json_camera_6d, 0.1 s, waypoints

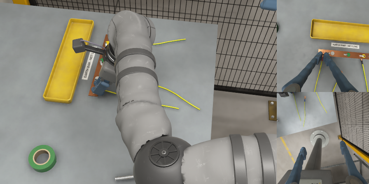R 280 -231 761, 2 55 83, 25 -81 53, 124. L -103 -13 955, -36 44 82, 23 -81 53, 5. Camera 807, -2 -55 -83
{"right": {"position": [0.280, -0.231, 0.761], "rotation": [-0.969, -0.194, 0.155, 0.248, -0.811, 0.530], "gripper": 0.124}, "left": {"position": [-0.103, -0.013, 0.955], "rotation": [-0.905, -0.380, -0.188, 0.231, -0.814, 0.533], "gripper": 0.005}}

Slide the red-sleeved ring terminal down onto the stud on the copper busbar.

{"right": {"position": [0.280, -0.231, 0.761], "rotation": [-0.969, -0.194, 0.155, 0.248, -0.811, 0.530], "gripper": 0.124}, "left": {"position": [-0.102, -0.014, 0.953], "rotation": [-0.908, -0.373, -0.189, 0.224, -0.817, 0.532], "gripper": 0.006}}
